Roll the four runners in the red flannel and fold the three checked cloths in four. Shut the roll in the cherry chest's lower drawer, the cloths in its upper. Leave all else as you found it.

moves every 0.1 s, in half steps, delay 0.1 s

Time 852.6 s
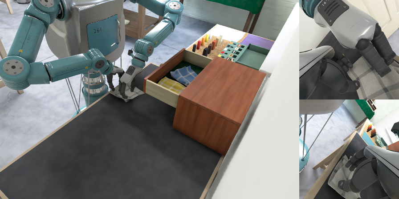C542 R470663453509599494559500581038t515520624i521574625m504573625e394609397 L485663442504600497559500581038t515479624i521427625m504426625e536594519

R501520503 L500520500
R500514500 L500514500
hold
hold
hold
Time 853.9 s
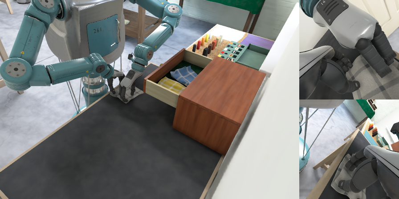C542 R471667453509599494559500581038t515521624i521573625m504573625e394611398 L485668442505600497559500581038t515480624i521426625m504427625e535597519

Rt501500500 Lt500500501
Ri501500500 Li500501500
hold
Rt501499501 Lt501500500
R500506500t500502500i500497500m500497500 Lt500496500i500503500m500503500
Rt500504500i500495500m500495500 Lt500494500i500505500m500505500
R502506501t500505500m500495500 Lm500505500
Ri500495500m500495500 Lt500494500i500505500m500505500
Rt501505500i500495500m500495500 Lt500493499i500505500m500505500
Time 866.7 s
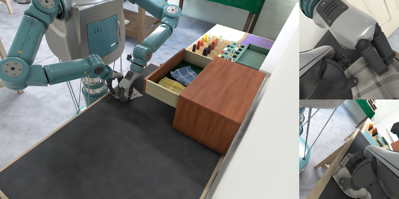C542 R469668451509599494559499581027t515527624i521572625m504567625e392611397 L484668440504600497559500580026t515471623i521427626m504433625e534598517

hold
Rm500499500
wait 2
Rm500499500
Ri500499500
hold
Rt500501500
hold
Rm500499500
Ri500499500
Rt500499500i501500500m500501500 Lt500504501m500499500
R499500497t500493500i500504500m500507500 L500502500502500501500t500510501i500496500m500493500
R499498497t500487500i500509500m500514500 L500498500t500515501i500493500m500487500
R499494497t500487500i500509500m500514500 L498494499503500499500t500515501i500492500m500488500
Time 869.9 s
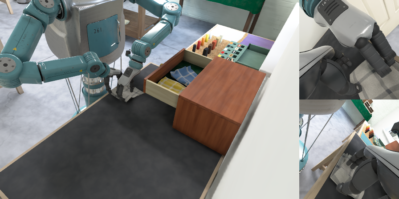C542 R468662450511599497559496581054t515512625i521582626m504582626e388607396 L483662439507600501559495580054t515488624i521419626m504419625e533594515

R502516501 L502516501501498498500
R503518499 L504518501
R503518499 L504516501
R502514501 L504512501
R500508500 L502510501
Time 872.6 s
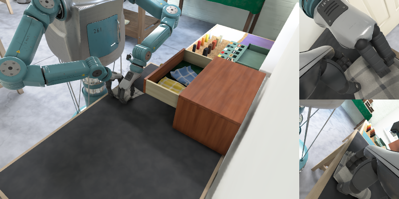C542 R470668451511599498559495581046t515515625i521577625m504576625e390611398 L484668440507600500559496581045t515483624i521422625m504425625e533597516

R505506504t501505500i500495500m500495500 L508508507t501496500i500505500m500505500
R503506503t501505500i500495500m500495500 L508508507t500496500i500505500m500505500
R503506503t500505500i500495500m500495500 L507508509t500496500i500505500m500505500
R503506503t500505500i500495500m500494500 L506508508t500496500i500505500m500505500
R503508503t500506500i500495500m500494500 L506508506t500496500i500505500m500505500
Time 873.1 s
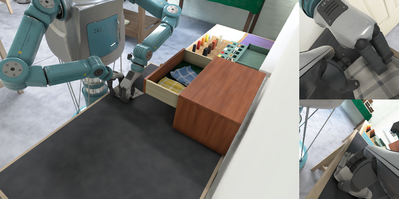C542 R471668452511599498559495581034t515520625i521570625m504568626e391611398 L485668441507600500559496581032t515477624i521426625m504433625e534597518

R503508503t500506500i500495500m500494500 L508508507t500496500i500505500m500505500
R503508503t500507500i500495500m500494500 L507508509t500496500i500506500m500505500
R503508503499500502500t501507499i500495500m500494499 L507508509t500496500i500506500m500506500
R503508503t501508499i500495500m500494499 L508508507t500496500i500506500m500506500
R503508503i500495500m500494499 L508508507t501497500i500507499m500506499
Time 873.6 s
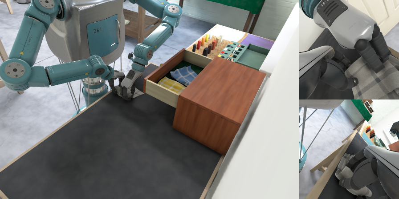C542 R472668454512599498559495581021t514526625i521563625m504560626e393612398 L486668443507600500559496581019t515471624i521432626m504441626e535597519

R503508503t501502500i500495500m500494500 L508508507t500497500i500507499m500506499
R503508503i500495500m500495500 L507508509t500497501i500506500m500505500
R503508503i500494500m500494500 L506506508t500497500i500505500m500505500
Ri500494500m500494500 L506506506502500501500t500497500i500506500m500505500
R500510500i500494499m500494499 L507508505t500496500i500507499
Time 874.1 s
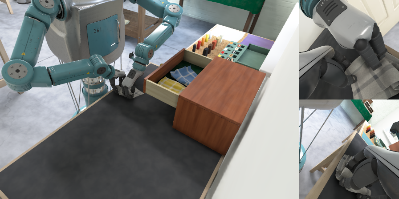C542 R473667455511599498559495581014t514526625i521556626m504554626e394613399 L487668444507600501559495581005t515464624i521439626m504449626e536597520

R500510500i500493499m500498499 Li500508499m500504499
Ri500494499 Lt501500500i500508499
Rt502511498i500497499m501497499 Lt501496499i499505498
Rt503517496i499493497m501494498 Lt501489497i499509497m501506497
Rt503523494i499490496m501492497 Lt501483494i499511495m501508496
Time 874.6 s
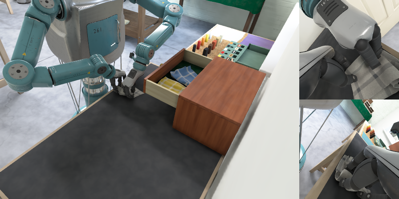C542 R473668455511599498559495581011t513525625i521550626m504551626e395614399 L488668444507600501559495581002t515464625i521443626m504451626e536597521

Rt503522494i499491496m500493497 Lt502482494i499512495
Rm500493497
Rt503522494
Ri499492497
Rm501493497
Rt503522494
hold
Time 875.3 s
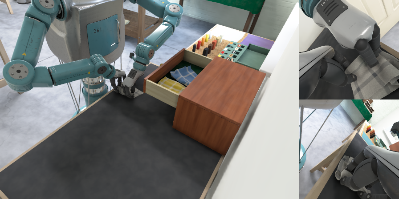C542 R473668455511599498559495581004t514529625i521547625m504548625e395614399 L488668445507600501559495581000t515462624i521444626m503451626e536597521

R499508497 L504506501
R498504499 L504502501
R500500500 L504498501
R500492500i499490496 L502490501
R499484502 L502482501
R499480502t503521494 L502478501
R499480502 L502478501
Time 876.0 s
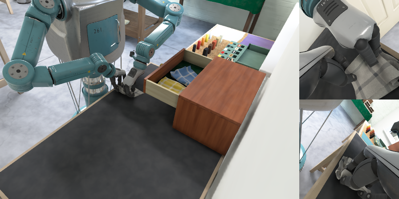C542 R473666456511599498559495581003t514530625i521548625m504548626e395613398 L488666445507600501559495581000t515462624i521444626m503451627e537595521

R502480501t503522494 L502478501498502499500
R502480501499500502500 L502478501
R501480503i498489495 L500478500499500502500
R501478503 L500480500
R501480503 L502480501
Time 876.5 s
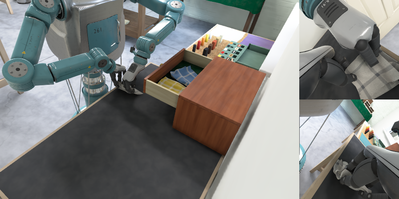C542 R474660456510599497559496581003t514530625i521548625m504548626e397611397 L488660445507600500559496580000t515462624i521444626m503451627e538592522

R499484502 L502482501
R499488502 L500488500
R500492500 L500492500
hold
hold
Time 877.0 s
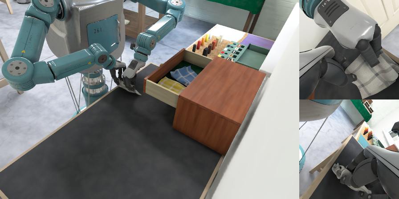C542 R474656456510599497559496581003t514531625i519549625m504548626e397610397 L488656445506600501559496581000t515462624i521444626m503451627e539590522

hold
R502490501 L501490498e503486499
R503476499 L503476497
R506456496 L508456496
R508440494 L510440495
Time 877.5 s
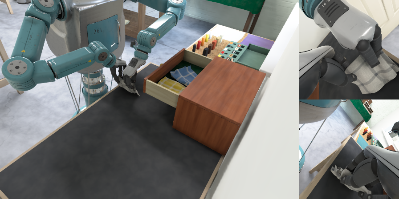C542 R474652456510599497559496581003t514531625i519549625m504548626e398609396 L489652445506600501559496581000t515462624i521444626m503451627e539588522

R511432493 L512430496
R511430493 L515428495
R514428496 L516428497
R517428500 L518430498e504458508
R519430500 L520430498501500498500
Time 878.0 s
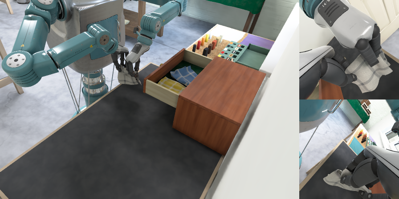C542 R477634455510599497559496581003t514531625i519549625m504548626e403602394 L492633444506600500559496581000t515462624i521444626m503451627e540579524

R522430499 L522428499
R523432500501500498500 L523430500503500499500
R527434503e537464498 L527434501
R537440504503500499500 L537440504
R547446506 L547446506503500499500
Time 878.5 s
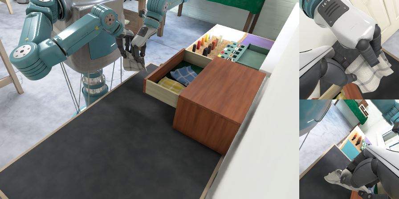C542 R484615455511599498559495581003t514531625i519549625m504548626e413594393 L499615444507600501559495580000t515462624i521444626m503451627e541570526

R554454509503500499500 L554454509
R558460510 L559460508
R562470511 L562470511501500498500
R566482513501500498500 L567480513e508494520
R571492515 L571490515503500499500e507494522
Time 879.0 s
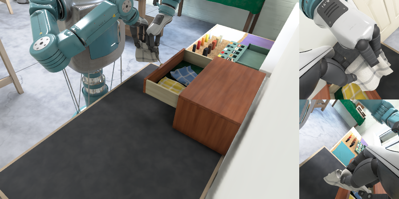C542 R499605457511599499558494581003t514531625i519549625m504548626e429588396 L514605447508600502559493580000t515462624i521444626m503451627e543566531

R573496515 L574494513
R573498515501500498500 L572496513
R571498515 L571498515501498498500
R571500515501502496500 L573498515
R572502517 L573498515503500499500
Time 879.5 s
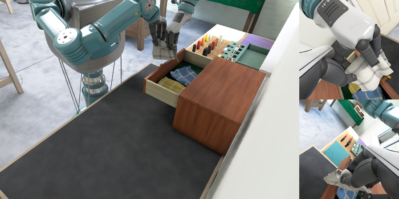C542 R518603461512599500558493581003t514531625i519549625m504548626e444585404 L533603450509600503559492581000t515462624i521444626m504451627e545567535

R572504519501500498500 L572502519503500499500
R571506521503500499500 L569504520
R570510525 L570506525501500498500
R570512525 L568508524
R568514524501500496500 L566512523503500497500e499500502
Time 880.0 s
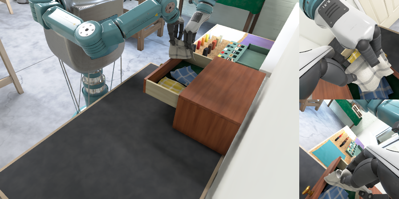C542 R537604467513599502558491581003t514531625i519549625m504548626e457584416 L552604456509599505559491580000t515462624i521444626m504451626e546569537

R563520525e534484548 L564518523e499500497
R550532520501500496500e523484536 L553528519503500497500
R539542516504500495500e514492522 L539540516504500495500
R525542509e507504511 L524538511504500495500
R514532503503502497500e503508503 L515528505503498497500
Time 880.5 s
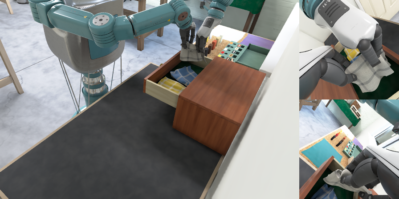C542 R551612472515599504557488581003t514531625i519549625m504548626e465580428 L566611461512599507559487580000t516462624i521444626m504451626e546571537

R506518502 L506514502
hold
hold
hold
hold
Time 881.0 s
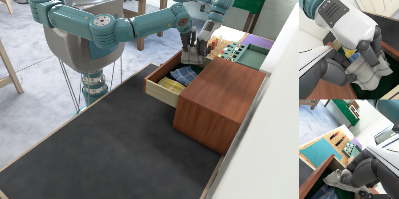C542 R552615473516599505558486580003t514531625i519549625m504548626e466581429 L567614462513599508558486580000t516462624i521444626m504451626e546572537

hold
hold
R501500503503500499500 L503500503503500499500
R504502506506498496500e499502497 L506502506506500496500
R509506512509498493500 L507506509511500493500
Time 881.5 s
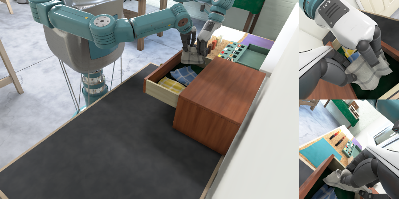C542 R552615473517598506558485580003t514531625i519549625m504548626e466582428 L567614462513599510558484580000t516462624i521444626m504451626e546572537

R510508514512498489500e498512495 L510508514514500490500
R511510517515498488500e496518494 L511508517514500490500
R512512515517498489500e497522497 L512508515515500488500
R510514514516498491500e496524499 L510514514515498488500
R509516512513500492500e496526501 L509516512514498490500
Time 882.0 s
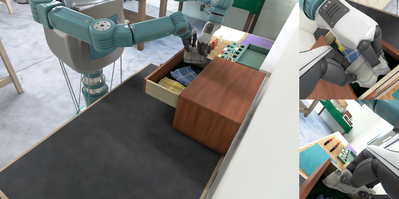C542 R556617477526595519554470579003t514531625i519550625m504548626e465585428 L570616466522595522555469577000t516463625i521444626m504451626e545571536

R506520508509500493500e494526498 L506518508511500493500
R501522503506500494500e493524495 L501520503508500494500
R495522496506500496500e491522490 L498522495
R493520491 L493520489
R489520488 L491520488
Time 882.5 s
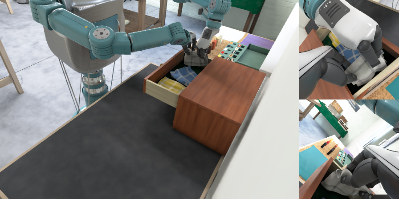C542 R556622478531592526552461576003t514531625i519550625m504548626e464592427 L571621467527592529553461575000t516463625i521444625m504451626e545571534

R490518486 L490518486
R488516485 L489516483
R487516483 L489516483
R487516483497500501500 L489516483497500501500
R489516483497500503500 L489514483497500503500
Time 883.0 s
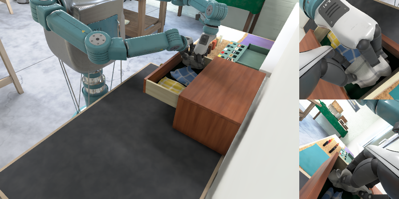C542 R553627474531592525552461576003t514531625i519550625m504549626e460595423 L568626464527592529553461575000t516463625i521444625m504451626e544574531

R489516483496500505500 L489512483495500502500
R488514485494500504500 L487514483495500502500
R488514485492500506500 L489514483494500504500
R489512483492502506500 L489512483491502507500
R487512483491502507500 L489512483488502509500
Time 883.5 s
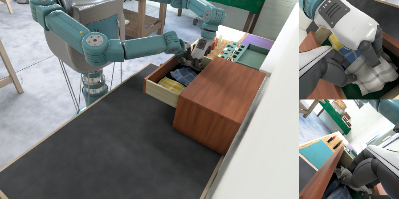C542 R550631470527594520553468578003t514531625i519550625m504548626e458595421 L565630459524594524554467577000t516463625i521444626m504451626e543577529

R486512485488502509500 L488512485487500508500
R488510485485502512500 L490510486486500510500
R490508486485502514500 L490508486485500512500
R493506489486502510500 L494506487486500510500
R494504492491500507500 L496504492489502507500
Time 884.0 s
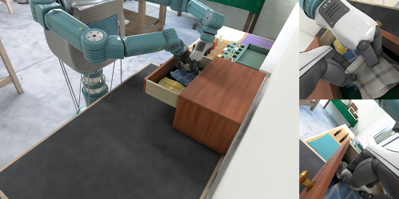C542 R547634465518598508557482580003t514531625i519549625m504548626e458591419 L562633454515598512557481580000t516462625i521444626m504451626e544581531

L497502497
R498500499497500501500
R500500500
hold
Rm501493496 Lt501484494m501507496
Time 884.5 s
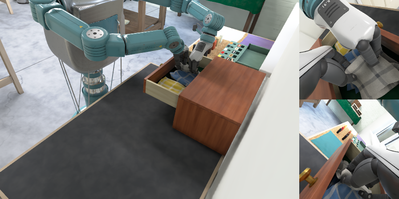C542 R546634464516599505558487581003t514531625i519549625m504548626e459590420 L561633454513599508558486580000t516462625i521444626m504451626e544583532

R498502499t502511496i501498499m500503499 L501500498499500502500t500494498i500502499m500497499
R497502497499500502500t501493499i503519502m500518500 L498500495t500513500i500485500m500482500
R496500494t501480499i502531500m500532499 L496500494497500501500t499526500i500476500m500468499
R498498495497500501500t501477500m501528499 L497500497497500501500t499528500i500475499m501473499
R498500495i500518498m501518499 L499502497t500517500i500485500m501483499
R497500497497500501500t500494500i500507499 L497502497497500501500i500495500
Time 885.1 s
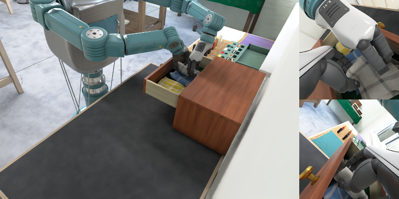C542 R546634463515599504558488581045t515516624i521576626m504577625e459589419 L560633453512599507558487580046t515483625i521422626m504423626e544583531

R496500494 L496500494i500499500
R498500495497502501500 L497500497497500501500
R498502495 L498500495499500504500
R497500497497500503500 L497502497499500504500
R496500494 L495502496497500501500
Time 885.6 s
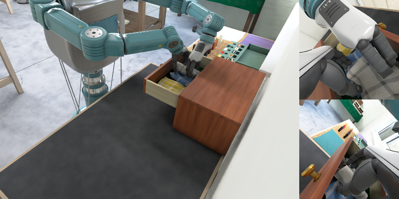C542 R545634462514599502558490581058t515510624i521583625m504584625e458589419 L560633451510599505559490580058t515490625i521417625m504417625e544584531

L497500497497500501500
R498500495497500501500 L498500495
R498500495 L498500495497500501500
R498500495497500501500 L498500495497500501500e501494498
R497500497 L497500497497500501500
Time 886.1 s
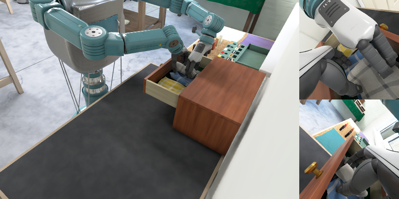C542 R544634461513599500558493581058t515510624i521583625m504584625e458588418 L559634450509600503559492580058t515490625i521417625m504417625e544584531

R495500496499500502500 L497500497497500501500
R496502494499502502500 L497502497
R498500495497502501500 L498500495497500501500
R498500495497500503500 L498500495
R497500497 L497500497497500501500
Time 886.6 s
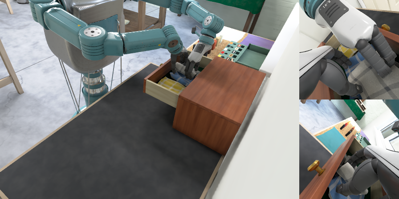C542 R543634459511599498559495580058t515510624i521583625m504584625e458587418 L558634449508600501559494581058t515490625i521417625m504417625e544584531

R497502497497500501500 L497502497
L499502497499500502500
hold
hold
R500496500499500502500 L498498499499500502500
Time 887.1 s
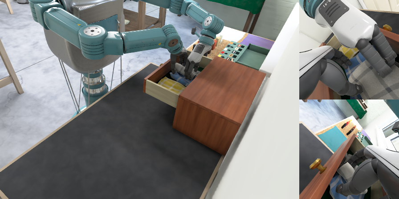C542 R542635459510599496559497581058t515510624i521583625m504584625e458587417 L557634448506600500559496581058t515490625i521417625m504417625e543585531

R498494499 L499496497497500501500
R498490499495500502500 L499494496495500502500
R499486497492502506500 L498492495492500504500
R499484497492502506500 L496492494492502506500
R498486495494500506500 L496492492494502506500
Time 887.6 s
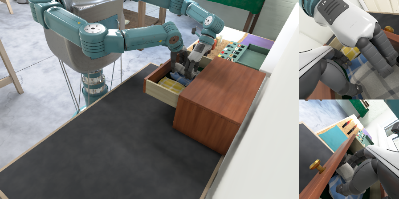C542 R542632458508599493560501580058t515510624i521583625m504584625e459584418 L557633447504600497559500581058t515490625i521417625m504417625e544585531

R494488494494500506500 L495494490494500506500
R494486494494500504500 L493496491494500506500
R494488494492500504500 L493496491492500506500
R494490494492502504500 L493496491492500504500
R494496494494502504500 L494500492495500502500
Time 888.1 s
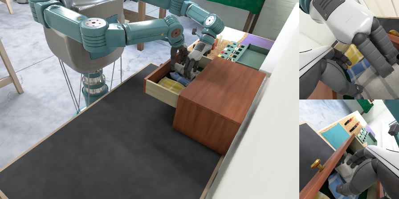C542 R540629456503599487560509580058t515510624i521583625m504584625e459580419 L555631445499600490559509580058t515490625i521417625m504417625e543587531

R494502494497500503500 L496504492497500503500
R496508494 L496508492
R496512494 L496512494
R496514494 L495512496
R496516494 L495512496
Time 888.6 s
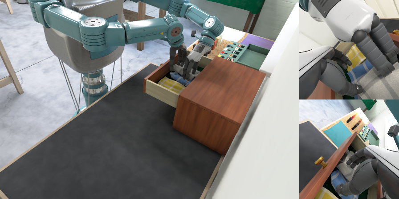C542 R539630455501599484560512579058t515510624i521583625m504584625e459580418 L554632443497599487559512580058t515490625i521417625m504417625e543588530

R496516492 L496512494
R496514492 L496512492
R496514494 L498510495
R495514496 L498510495
R497512497 L498508495
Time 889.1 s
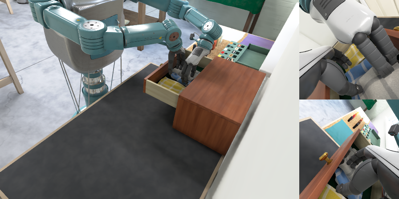C542 R538634453501599484560512579058t515510624i521583625m504584625e458582417 L553635441497599487559512580058t515490625i521417625m504417625e542590529

R499508497 L497506497
R499504497
Lt500499500
hold
Ri499500501
L500498500t500499499
R500490500 L500488500
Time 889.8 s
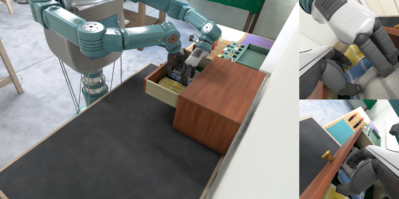C542 R537635452501599484560512579059t515510624i521583625m504584625e457583416 L552637441497599487559512580058t515490625i521417625m504417625e542590528

R500476500e502480501 L500476500
R493458495e494470492 L501460504501500498500t500501500
R484444490503500499500i501500499e485470482 L501450509503500497500
R472440484505500498500 L503448516506500496500
R462440480508500496500 L503452522508500494500
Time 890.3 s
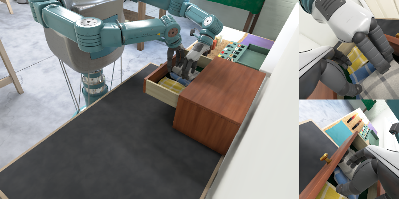C542 R536627452501599485560511579058t515510624i521583626m504584625e456578415 L552629442498599488559510580058t515490624i521417625m504417625e543586530

R453450477506500496500 L501460526508500494500
R448456473506502496500 L501466526508500494500e509468518
R443470469505504498500 L502472524509502493500
R438480465504506499500 L500478523507502492500
R436486465502506501500e433490461 L500482525507502492500
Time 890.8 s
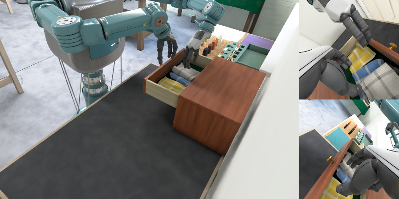C542 R523615445506599490561505579059t515510624i521583625m504584625e442574403 L553619448504600496560501580058t515490624i521417625m504417625e545578534

R435486467502506501500 L500484525507502492500
R434486466503506499500 L498484525507502492500
R434488464503508499500 L498484525507504492500
R435488462503508499500 L500482523507504492500
R434488464502506501500 L500484525506502494500
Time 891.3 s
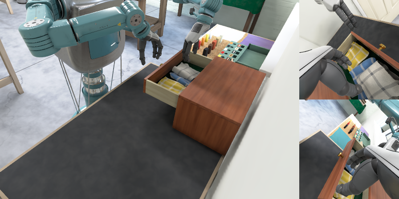C542 R506611436507599491566502575059t515510624i521583625m504584625e423574394 L553614455512599502561491578058t515490624i521417625m504417625e546574539

R435488467502506501500 L498484523506502494500
R441488469502506501500 L498486523506502494500
R456492474500506500500 L498488516505502493500
R470496483500504500500e467496497 L500492511
R486498493e484496498
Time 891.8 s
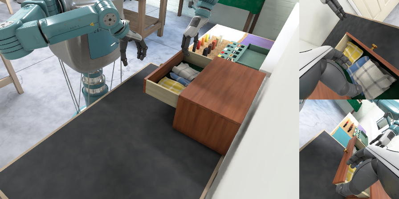C542 R490608427507599492571500571059t515510624i521583625m504584625e405574390 L553610461519598506562483576058t515490624i521417625m504417625e547570542

Re494496500 L501500503502500501500
hold
hold
hold
hold
